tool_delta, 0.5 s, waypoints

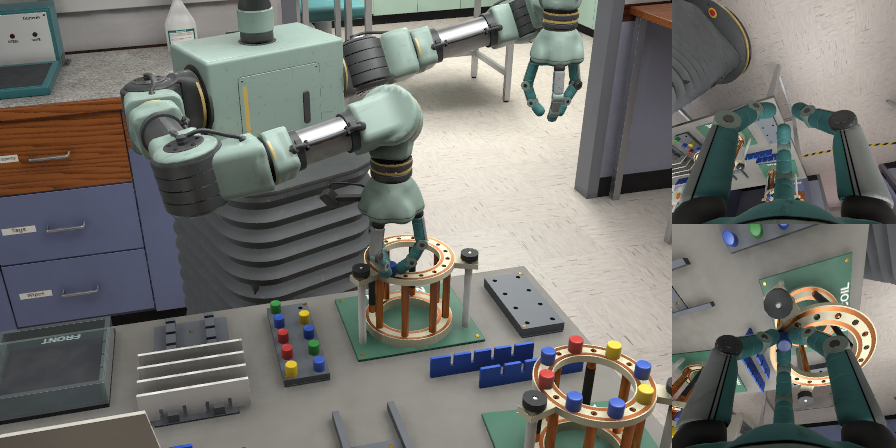R 63 584 970, 0 100 0, 53 0 85, 12, tips 0 -14 145, 12 7 146, -12 7 146. L 375 460 1294, 0 100 0, 91 0 41, 22, tips 0 19 147, 16 -10 146, -16 -9 147. Base. Camera 730, -2 47 88, 100 3 0

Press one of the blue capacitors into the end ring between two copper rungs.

R502495483500500499508t500496500i503502500m497502500 L500500500500500500501i500500500m501500500 B500500500
